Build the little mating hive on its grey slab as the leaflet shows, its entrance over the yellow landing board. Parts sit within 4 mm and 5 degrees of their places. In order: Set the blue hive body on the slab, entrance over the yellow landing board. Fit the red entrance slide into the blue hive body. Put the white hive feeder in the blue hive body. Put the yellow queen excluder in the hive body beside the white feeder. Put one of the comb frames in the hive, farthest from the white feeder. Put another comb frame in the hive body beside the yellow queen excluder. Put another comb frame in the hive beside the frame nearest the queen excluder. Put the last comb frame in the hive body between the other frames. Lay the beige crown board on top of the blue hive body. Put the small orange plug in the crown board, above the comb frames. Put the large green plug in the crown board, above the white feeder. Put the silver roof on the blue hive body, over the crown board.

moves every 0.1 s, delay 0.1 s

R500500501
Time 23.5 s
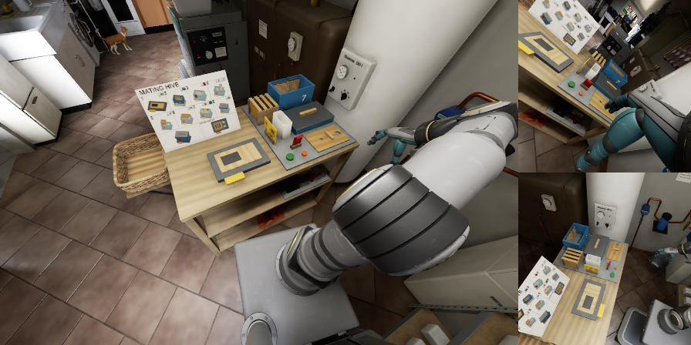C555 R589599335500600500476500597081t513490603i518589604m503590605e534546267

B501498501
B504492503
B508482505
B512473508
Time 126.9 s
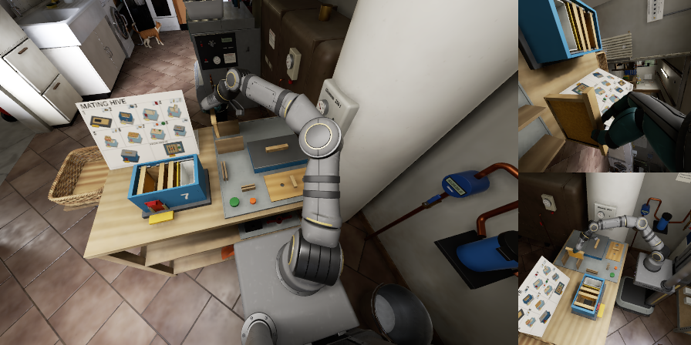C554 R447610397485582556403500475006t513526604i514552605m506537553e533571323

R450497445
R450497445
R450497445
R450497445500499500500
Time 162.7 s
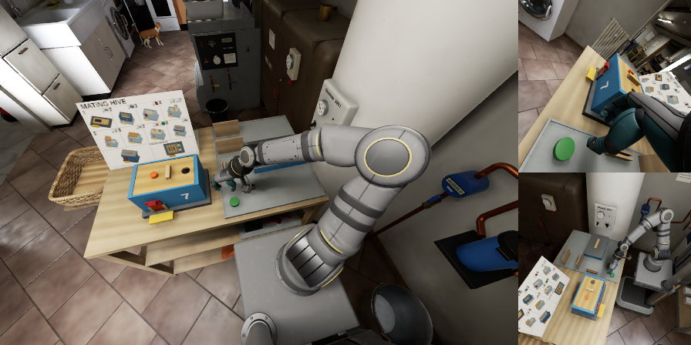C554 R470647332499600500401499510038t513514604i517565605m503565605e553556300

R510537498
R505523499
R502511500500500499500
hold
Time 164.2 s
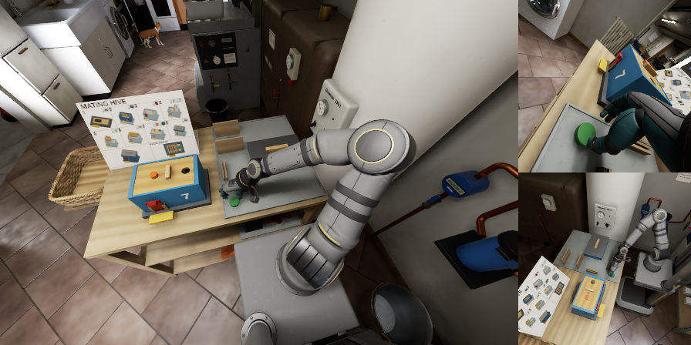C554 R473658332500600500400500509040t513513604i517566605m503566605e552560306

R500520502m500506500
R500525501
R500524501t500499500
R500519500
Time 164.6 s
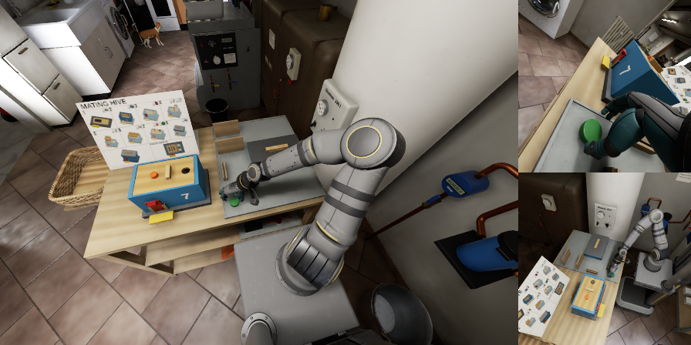C554 R473665332500600500400500509052t513507604i517571605m503571605e550563311

hold
R501505500
hold
hold
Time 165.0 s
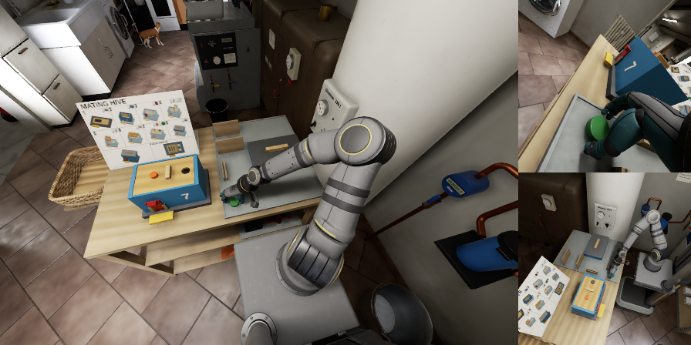C554 R473668332500600500400500509052t513507604i517571605m503572605e550564313

hold
Rt500504500i500496500m500497500
Rt500506500i500494500m500495500
hold
Rt500505500i500495500m500495500
Rt500504500i500496500m500495500
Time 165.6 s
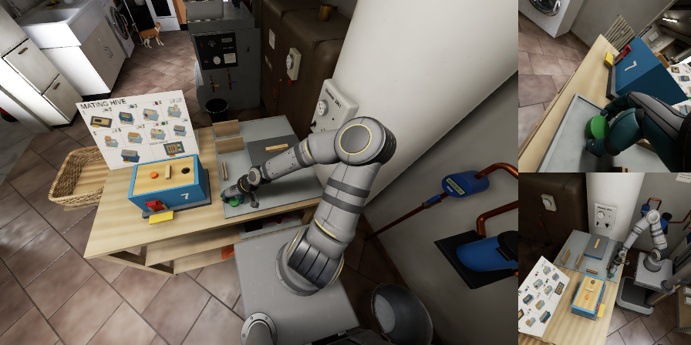C554 R473668332500600500400500509042t513512604i517566605m503567605e550564313

Rt500504500i500495500m500495500
Rt500504500m500495500
Rt500499500i500501500m500496500
Rt500499500i500501500m500501500
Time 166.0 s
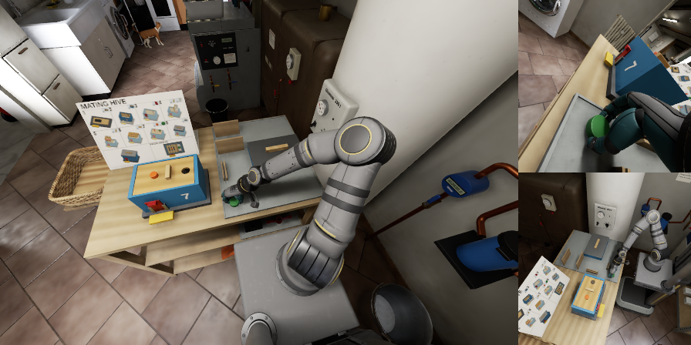C554 R473668332500600500400500509036t513513604i517563605m503561605e550564313

Rt501511498i500494499m500498499
Rt502523495i500486497m500494498
Rm500493498
R500499500t501520495i500486497m500492498
R500495500
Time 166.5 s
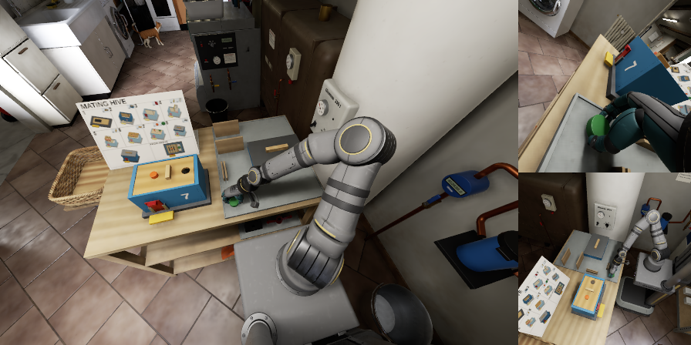C554 R473668332500600500400500509032t513517604i518562605m503561605e550564313

R500489500t501520495i499485497m501492498
R500478501t501521495
R499468501t502522494m501492498
R496460502t502523494i499485496
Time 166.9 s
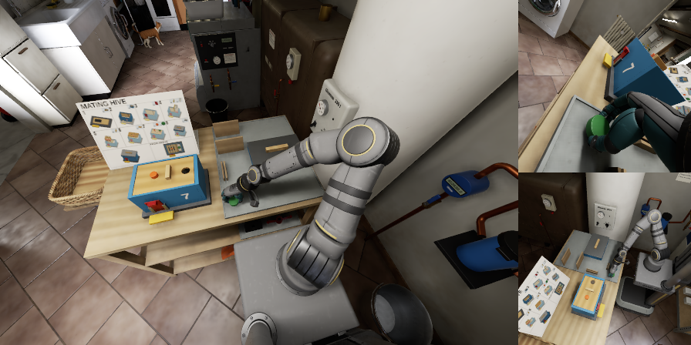C554 R472663332500600500400500509032t513516604i518561605m503561605e551561309

R493455503
R487453506t502526492i499483495m500491497
R481452508t503529491i499481495m500490497
R472453512
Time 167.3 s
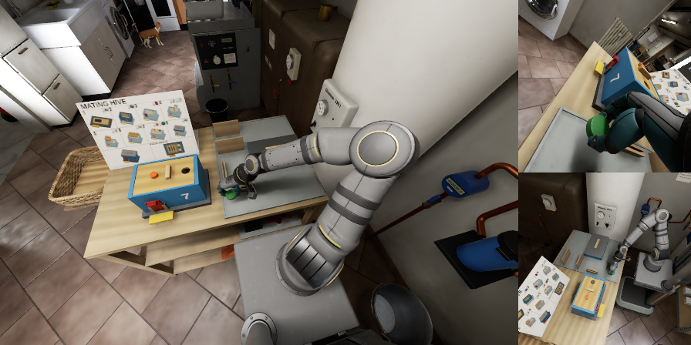C554 R470649333500600501400500509032t513517604i518561605m503561605e551556301

R465455515
R457459518i500481494
R451462521500500501500
R445467523
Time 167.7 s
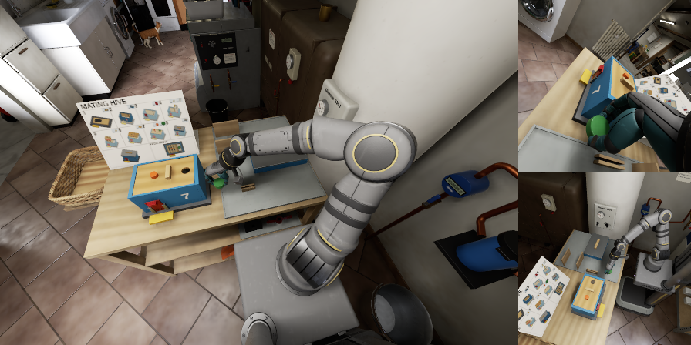C554 R458634338500600500400500509031t513516605i518561605m503560605e543554301

R442471525
R442478524
R446486522
R456499518
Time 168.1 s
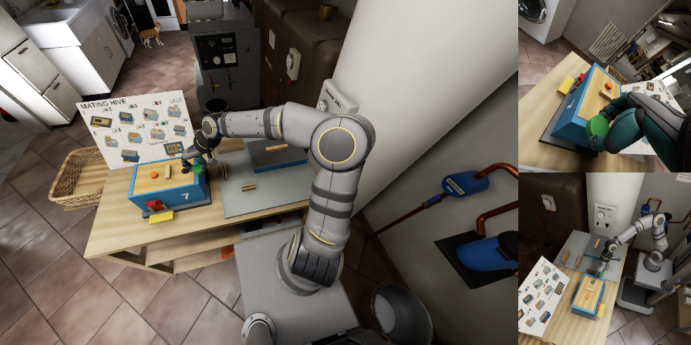C554 R439625345500600500400500509031t513516605i519560605m503560605e529557309

R468510514
R481516509
R491515504
R497510502
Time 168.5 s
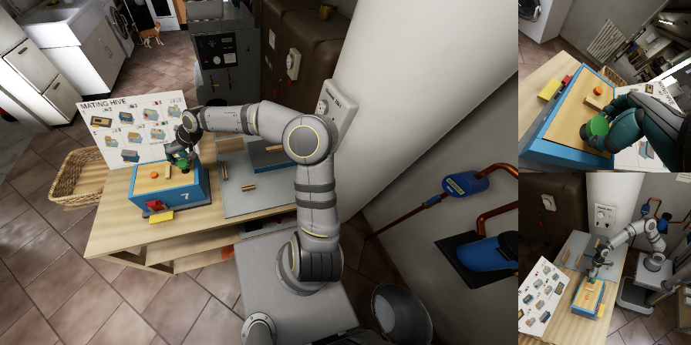C554 R429628349500600500400500509031t513516605i519560605m503560605e522562314

hold
hold
hold
hold
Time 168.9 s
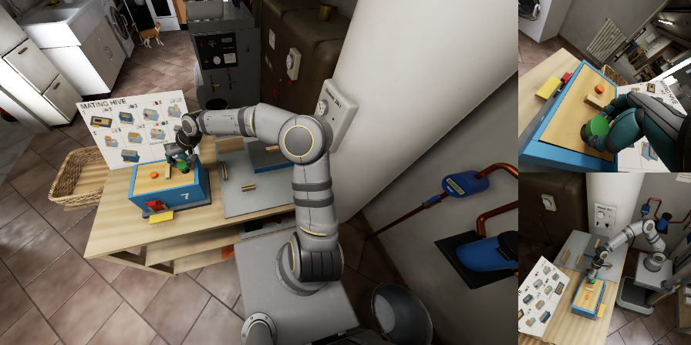C554 R428630350500600500400500509031t513516605i519560605m503560605e522563315

hold
R501503500
R501507500499500500500
R502511500t504529490i498482494
R501512501499501500500
R501511501
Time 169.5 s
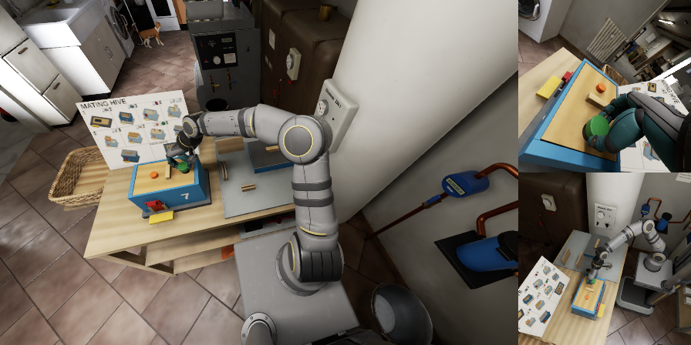C554 R428632350500600500400500509031t513517604i518561605m503560605e521563316

R501509500500502500500
R501508500500503500500
R501509500500504500500
R501509500500506500500
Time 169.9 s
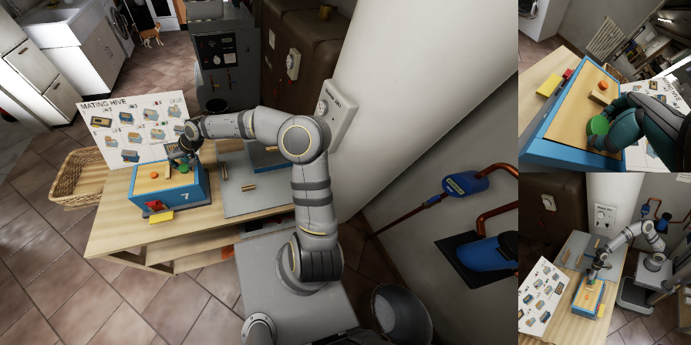C554 R428635350499600500401499512031t514517604i517561605m503560605e521563316

R501509501500508500500
R501508501500510500500
R501508501499512499500
R501508501499513499500
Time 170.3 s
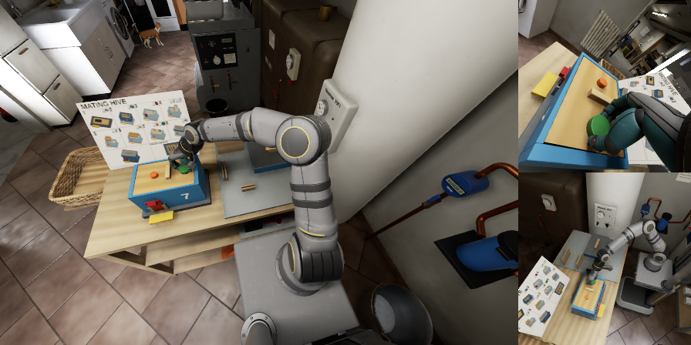C554 R431636346499600500402499521031t513516604i517561605m503560605e522561308

R501507501499514499500
R501506501500512500500
R501505501500510500500
R502503501499508500500
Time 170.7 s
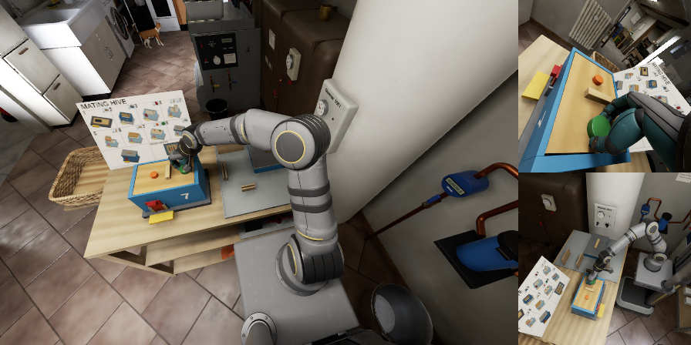C554 R428636350499600500406499534031t510516604i517560605m503560605e517559309

R502501502499506499500
hold
R501501502500503500500t509529491
R502501502500502500500
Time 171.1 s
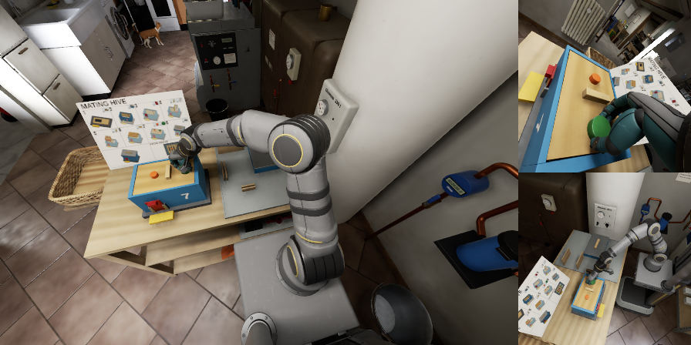C554 R428636350500600500408500539031t509517604i518560605m503561605e516558307

hold
hold
Rt510529491
R501502501t505515497i499491498m500495499
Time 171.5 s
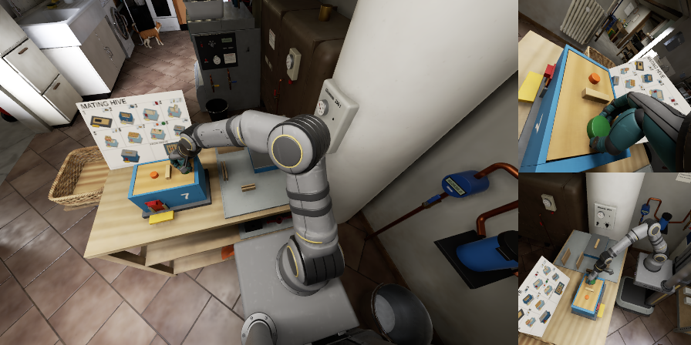C554 R428635350500600500408500539032t510516604i518560605m503561605e516557307

Rt499500500i500499500m500501500
Rt498499500i500501500
Rt499499500i500502500m500502500
Rt500499500i500502500m500502500
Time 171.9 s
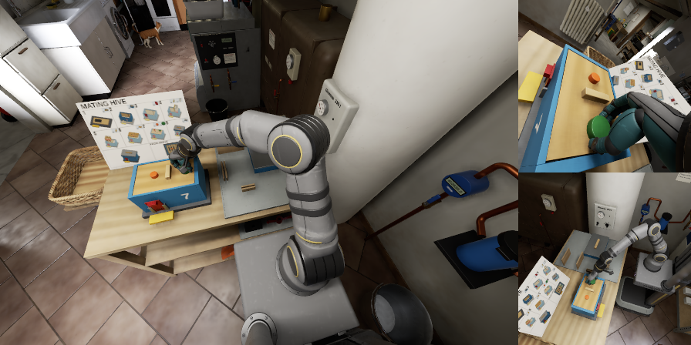C554 R428636350500600500408500540036t510514604i518562605m503562605e516558307

Rt500498500i500502500m500503500
Rt501491500i500508500m500509500
Rt503489500i500510500m500512500
Rt503489500m500512500
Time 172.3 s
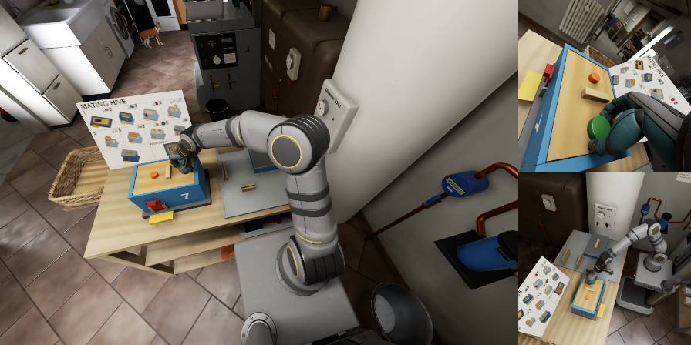C554 R428636350500600500408500540048t511508604i518569605m503569605e516558306

Rt503493500i500506500m501509500
Rt502495500i500502500m501506500
Rt502497500i500499500
R501497500t501499500m500500501
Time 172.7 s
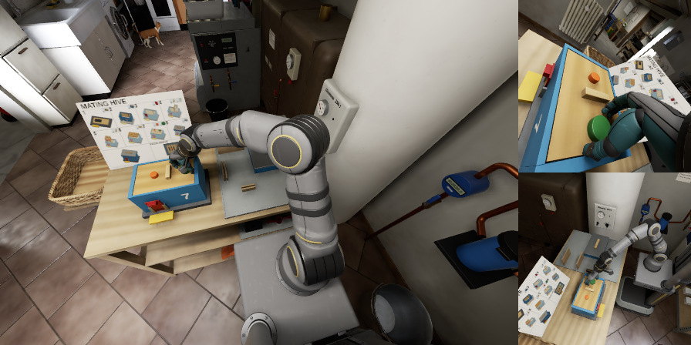C554 R428636350500600500408500540059t514504604i518574605m504577605e516557306

R501491500t500505500i500497500
R502481501t499514499i500492500m500495500
R504471502500501500500t500522498i500487499m500492499
R513469506500503500500t499498500i500502500m500496500
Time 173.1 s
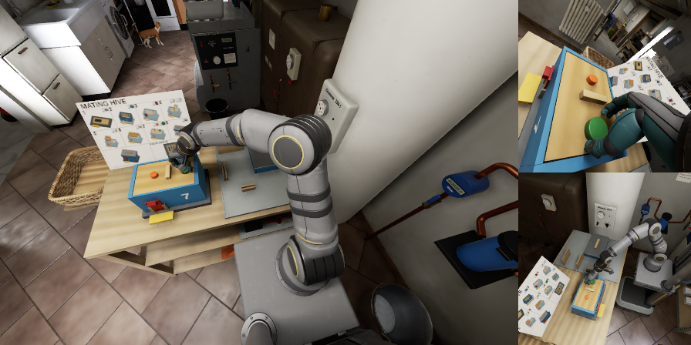C554 R428631350500600500408500540041t513516604i518565605m504573605e517556305

R526474513500507500500
R540485521500511500500
R552497527500514500500
R559507532500517500500
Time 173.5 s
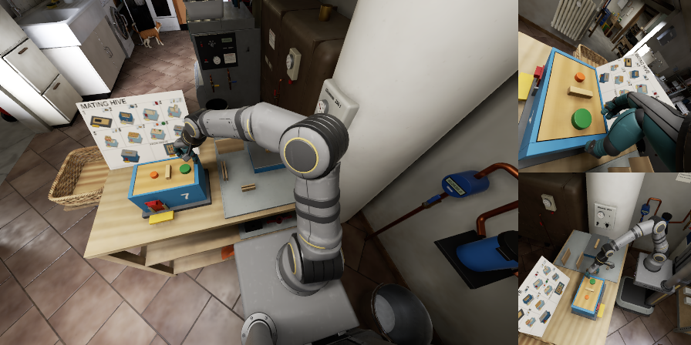C554 R439625355500600500413500549052t513508604i518572605m504572605e522553300

R563513533500517500500
R563516533500518500500
R563517533499518500500
R563517533499518500500
